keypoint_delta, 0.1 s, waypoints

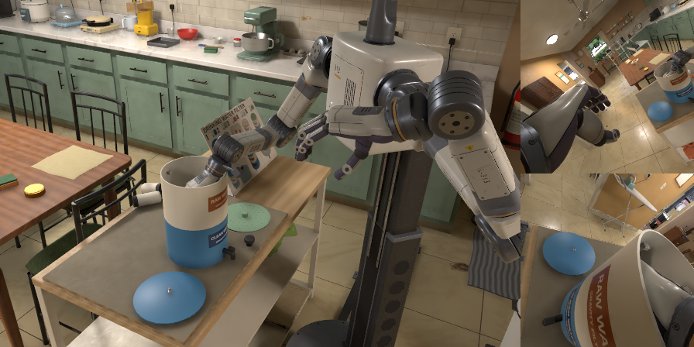R -161 790 1144, 1 100 -1, -88 0 -47, 41, tips 15 19 125, 24 75 125, 6 75 125, -9 40 63, -22 39 57. L 115 344 661, -37 91 18, 82 41 -40, 50, tips 15 -14 125, 21 -79 125, 4 -79 125, -13 -80 121, -27 -82 110. Base. Camera 1776, 1 49 87, 100 -3 0

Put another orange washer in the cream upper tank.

R499444497494500501503500504t500500500i500500500m500499500r500500502l501500502 L500500499495498503503502499t500500500i500500500m500500500r500500500l500500500 B500500500
